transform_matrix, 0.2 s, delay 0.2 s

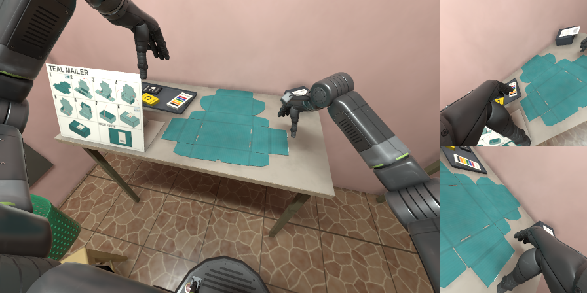R 628 -100 919, -3 0 -100, 93 37 -3, 96, tips 15 -12 123, 21 106 124, 4 106 125, -13 107 122, -28 104 102. L 497 296 1160, -2 0 -100, -100 -2 2, 96, tips 15 12 123, 21 -106 124, 4 -106 125, -13 -107 122, -28 -104 102. Base. Head 14 46. Camera 100 20 1354, 63 17 -76, 24 -97 -1
right matrix: -0.369 0.929 -0.028 0.628 0.929 0.369 0.001 -0.100 0.011 -0.026 -1.000 0.919; gripper: 0.096; thumb: 0.015 -0.012 0.123; index: 0.021 0.106 0.124; middle: 0.004 0.106 0.125; ring: -0.013 0.107 0.122; little: -0.028 0.104 0.102
left matrix: 0.017 -1.000 -0.021 0.497 -1.000 -0.017 0.003 0.296 -0.004 0.021 -1.000 1.160; gripper: 0.096; thumb: 0.015 0.012 0.123; index: 0.021 -0.106 0.124; middle: 0.004 -0.106 0.125; ring: -0.013 -0.107 0.122; little: -0.028 -0.104 0.102
base: 0.000 0.000 0.000
head: 0.245 0.801

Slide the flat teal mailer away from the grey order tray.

right matrix: -0.270 0.958 -0.099 0.675 0.963 0.269 -0.025 -0.091 0.003 -0.102 -0.995 0.868
left matrix: 0.047 -0.998 -0.046 0.540 -0.999 -0.047 0.002 0.317 -0.004 0.045 -0.999 1.073
head: 0.243 0.798
